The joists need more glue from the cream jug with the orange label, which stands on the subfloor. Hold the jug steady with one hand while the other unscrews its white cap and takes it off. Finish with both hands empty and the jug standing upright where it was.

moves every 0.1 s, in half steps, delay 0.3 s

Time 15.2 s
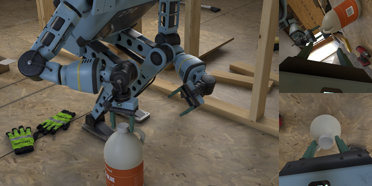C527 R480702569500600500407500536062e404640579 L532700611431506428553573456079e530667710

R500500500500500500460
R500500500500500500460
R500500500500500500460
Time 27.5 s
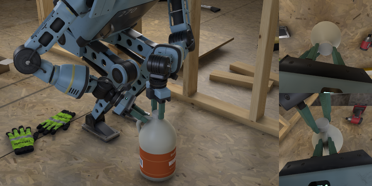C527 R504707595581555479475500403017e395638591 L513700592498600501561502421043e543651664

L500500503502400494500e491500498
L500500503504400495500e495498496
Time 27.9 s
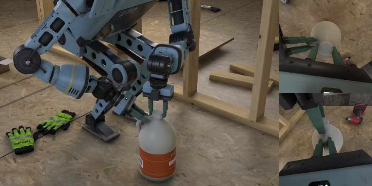C527 R504707595581555479475500403017e395638591 L513700592498600500598502482043e543652664

L498500503504400495500e492498497
L498500503504400498500e492500497
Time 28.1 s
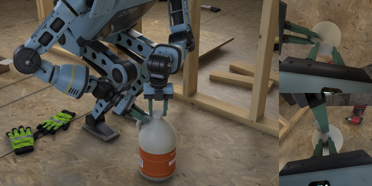C527 R504707595581555479475500403017e395638591 L513700592498600499598502520043e543652664

L498500503504402498500e494498495
L498500503504402498500e498496493
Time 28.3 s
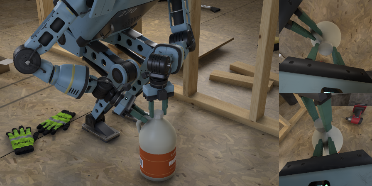C527 R504707595581555479475500403017e395638591 L513700592498600499584502554043e543652664

L498500503504400498500e496496495
L498500503504400498500e492498497
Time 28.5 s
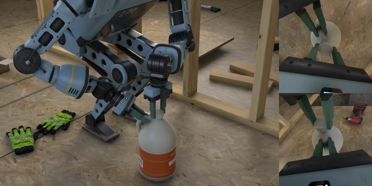C527 R504707595581555479475500403017e395638591 L513700592498600498559502581043e543652665

L498500503503402500500e494498495
L497496500504410501500e500494493
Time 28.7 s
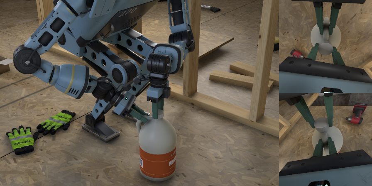C527 R504707595581555479475500403017e395638591 L513700592499600498526502597043e543652665

L497494500504418501500e498496493
L497494500503436500500e502496494
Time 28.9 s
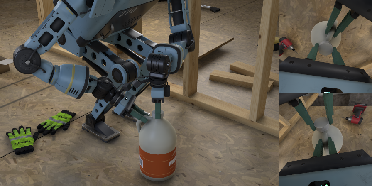C527 R504707595581555479475500403017e395638591 L513700592500600498489502599043e543652665

L497496500500454500500
L500498500500474500500e503498500
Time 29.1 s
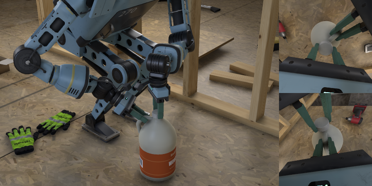C527 R504707595581555479475500403017e395638591 L513699592500600499458500591043e542652664

hold
hold
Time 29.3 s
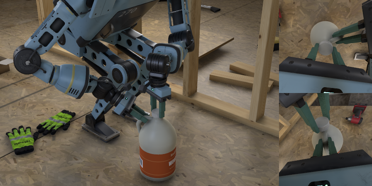C527 R504707595581555479475500403017e395638591 L513699593500600500439500579043e542652664

hold
L500488500
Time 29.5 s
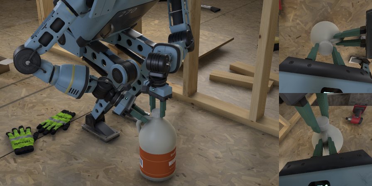C527 R504707595581555479475500403017e395638591 L513699593500600500433500575043e543651664

L502476501500498500500
L511466508500494500500
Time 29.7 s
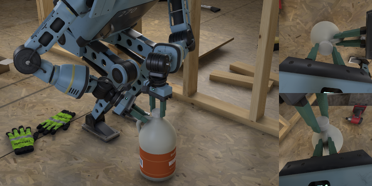C527 R504707595581555479475500403017e395638591 L513699593500600500433500575043e543651664

L526466519500488500500
L552482541500476500500
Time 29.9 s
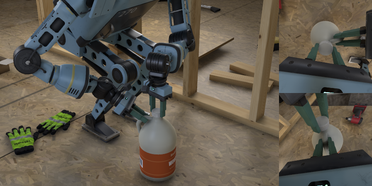C527 R504707595581555479475500403017e395638591 L513697593499600500433499575043e543651663

L575504560500464500500e540534564
R500490500 L589518571501458498500e545536580
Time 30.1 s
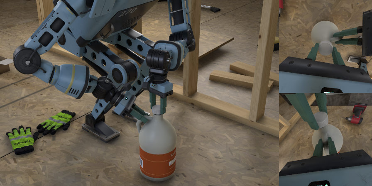C527 R504707595581555479475500403017e395638591 L515693594499600500431500573043e545652665

R497480498 L590520574501456498500e524534585
R483466490500506500500e486474482 L588520573501456498500e486536589
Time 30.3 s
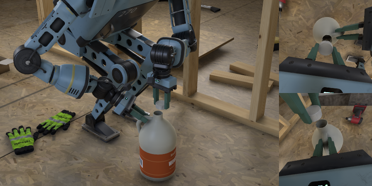C527 R504707595581555479475500403017e395638591 L521692599499600500424500565043e549656672

R468458476499512494500e470462493 L589524571501458498500e457534585
R440462460498520493500e454452511 L589532571501462498500e443526574
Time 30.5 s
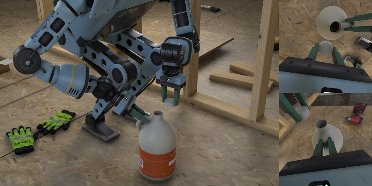C527 R504707594580557479475500403017e395637589 L531694607499600500414500552043e552660681

R414476449496528495500e449444522 L588538570501464498500e434520563
R401492442498530499500e455442514 L586546569501468498500e439512549
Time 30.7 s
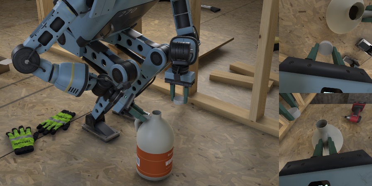C527 R501703593578559477472500404017e392633587 L540696615499600500407499537043e548663691

R405498440498530499500e464446508 L583554566501470498500e453506540
R416502445497528498500e476460509 L581560562501472498500e469502529
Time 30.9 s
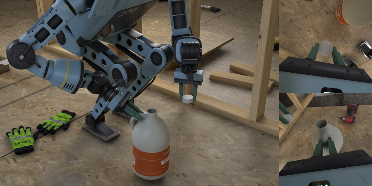C527 R494700588577556470464500407017e386627589 L550700622499600500403499523043e541666698

R429510455497524498500 L579564561501474498500e487502528
R459520475 L575566560501476498500
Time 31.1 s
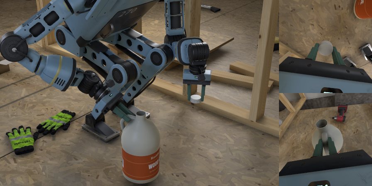C527 R483700582573557462454500411017e383621589 L559705629499600500401499511043e536667702

R486526492498504496500 L572568564500476500500
R500520500 L567566567498472499500
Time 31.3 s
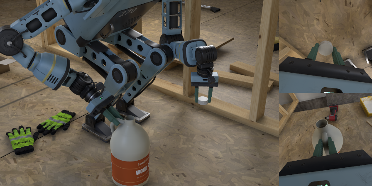C527 R474701576568557454445499417017e381617590 L568711636499600500400499500043e534667705

R500512503 L560564577498466499500
R499504502 L550560584498462499500e487500525
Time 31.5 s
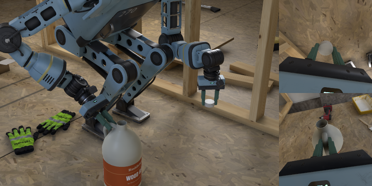C527 R471705574567557452442499418017e381619592 L576719643499600501400500491043e535667708

L542556591501458498500e475500517
L530552597501454498500e462498504
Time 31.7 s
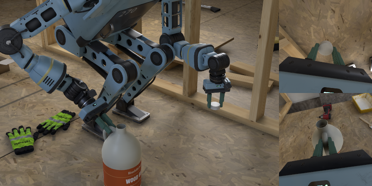C527 R471707574567556452442500419017e381620593 L583726651499600500402499480043e536667712

L523548599501452498500e458498493
L517546602501452498500e465498494
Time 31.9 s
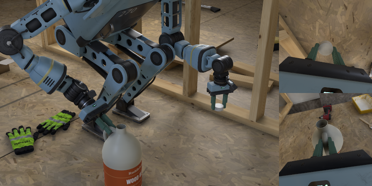C527 R471707574568555451442500419017e381621593 L589732660499600500406499465043e533667714

L518542600501450498500
L523538597501448498500e495498496
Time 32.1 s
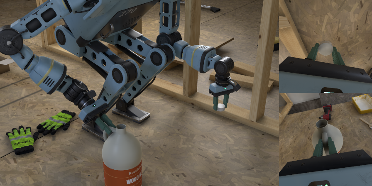C527 R471707574568555451442500419017e381621593 L592738671499600500414500449043e529667713

L531532590500448500500e508500486
L535526581500448500500e519502474
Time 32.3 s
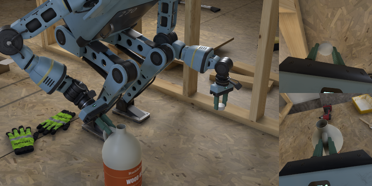C527 R471707574568555451442500419017e381621593 L594743682500600500425500434043e527667714

L540522577501448498500e530502473
L542520568501448498500e543502469
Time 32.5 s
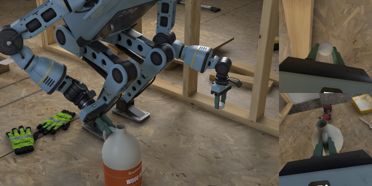C527 R471707574568555451442500419017e381621593 L597747692500600500439500421043e527667712

L540522560501454498500e548500466
L525528536500470500500e544498468
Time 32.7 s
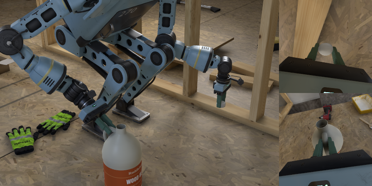C527 R471707574568555451442500419017e381621593 L601750701500600500456500410043e531667709

L509534514e531496475
L500530503e520498483
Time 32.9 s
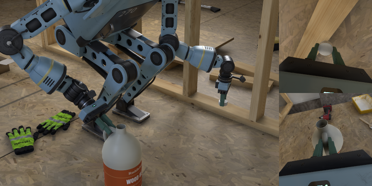C527 R471707574568555451442500419017e381621593 L605752709500600500474500403043e536667706

L500520500e512498487
hold
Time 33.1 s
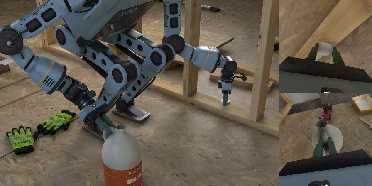C527 R471707574568555451442500419017e381621593 L607756712499600500483499401043e540666703

hold
R499496502500500500500 L500500500
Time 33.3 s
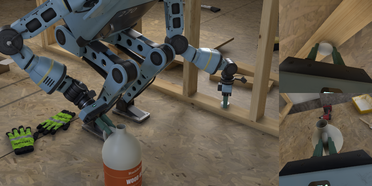C527 R471707574568555451442500419017e381621593 L607759712500600500483500402043e541666702

hold
hold
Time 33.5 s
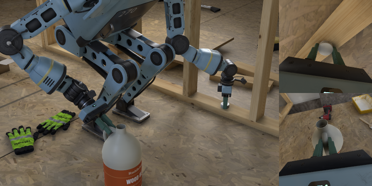C527 R471707574568555451442500419017e381621593 L607759712500600500483500402043e541666701

hold
hold
hold
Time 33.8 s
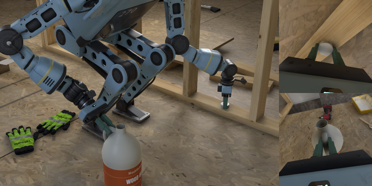C527 R471707574568555451442500419017e381621594 L607759712500600500482500402043e541666702

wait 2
R499496502500500500528 L500500500500500500522
R500500500
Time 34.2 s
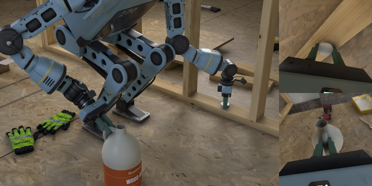C527 R471707574568555451442500419017e381621593 L607759712500600500482500402043e541666702

hold
hold
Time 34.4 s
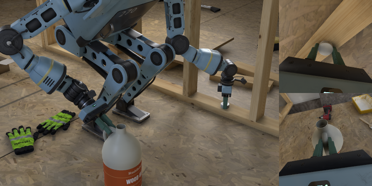C527 R471707574568555451442500419017e381621594 L607759712500600500482500402043e541666702

hold
Le503498485
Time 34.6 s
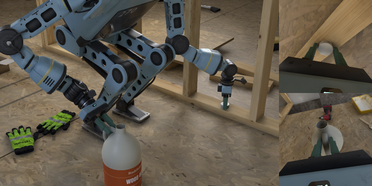C527 R471707574568555451442500419045e381621594 L607759712500600500482500402065e541666702

L500500500500498500500e511494466
Le516490455
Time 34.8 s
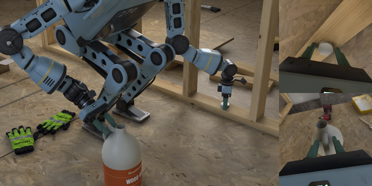C527 R471707574568555451442500419045e381621594 L607759712500600500482500402065e541666702

Le519488454
L500500497e520488455
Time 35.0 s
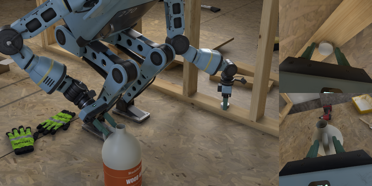C527 R471707574568555451442500419045e381621594 L607759712500600500483500401065e542666698

Le522486457
Le525484459
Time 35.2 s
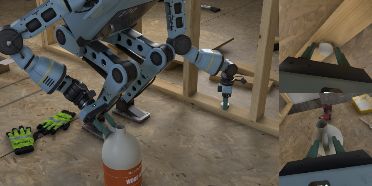C527 R471707574568555451442500419045e381621594 L607759712500600500483500401065e544664693

Le529482461
Le532482464
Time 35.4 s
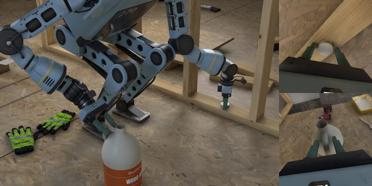C527 R471707574568555451442500419045e381621594 L607759712500600500483500401065e547663689

Le532480467
Le535480469
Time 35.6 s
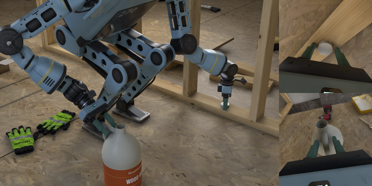C527 R471707574568555451442500419045e381621594 L607759712500600500483500401065e550661685

L501500498e536478472
Le538478476
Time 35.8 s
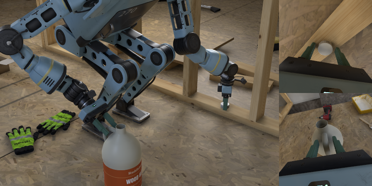C527 R471707574568555451442500419045e381621594 L607759712500600500483500401065e553659681

Le541476478
Le541476481
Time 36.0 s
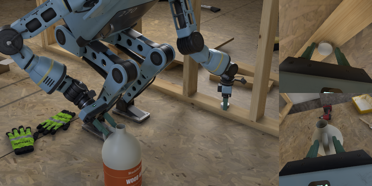C527 R471707574568555451442500419045e381621594 L607759712500600500483500401065e557657678

L500498500500502500500e542474484
L500498500e543476489
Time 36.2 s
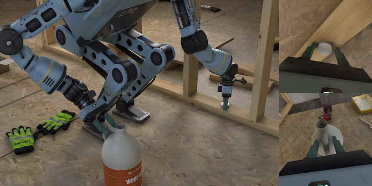C527 R471707574568555451442500419045e381621594 L607759712500600501483501401065e561654676

Le545476493
L501500498e544474495
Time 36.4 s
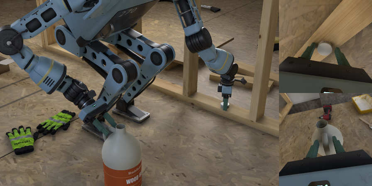C527 R471707574568555451442500419045e381621594 L607759713500600501483501401065e566652674

R495498504 L500494497
R490494507 L501484498
